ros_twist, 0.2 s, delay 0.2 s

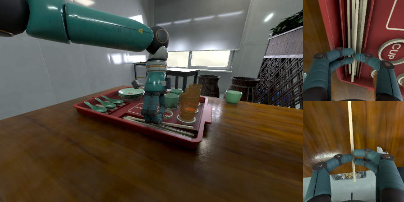R 405 -582 825, -1 -1 -100, 82 -57 0, 1, tips 0 -11 129, 12 7 130, -12 7 131. L 492 -18 773, -24 -1 -97, 86 -46 -20, 1, tips 0 11 129, 12 -7 130, -12 -7 130. Base. Head 0 21. Camera 190 -1 957, 94 0 -35, 0 -100 0

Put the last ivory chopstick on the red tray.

right_twist: {linear: {x: 0.041, y: 0.264, z: 0.062}, angular: {x: 0.04, y: 0.00, z: 0.07}}
right_gripper: {position: 0.000}
right_thumb: {thumb_x: 0.000, thumb_y: 0.000, thumb_z: 0.000}
right_index: {index_x: 0.000, index_y: 0.000, index_z: 0.000}
right_middle: {middle_x: 0.000, middle_y: 0.000, middle_z: 0.000}
left_twist: {linear: {x: 0.000, y: 0.001, z: 0.002}, angular: {x: 0.00, y: 0.00, z: 0.00}}
left_gripper: {position: 0.010}
left_thumb: {thumb_x: 0.000, thumb_y: 0.018, thumb_z: 0.000}
left_index: {index_x: 0.000, index_y: -0.024, index_z: 0.000}
left_middle: {middle_x: 0.000, middle_y: -0.025, middle_z: 0.000}
cmd_vel: {linear: {x: 0.000, y: 0.000}, angular: {z: 0.00}}
head: {pan: 0.00, tilt: 0.00}
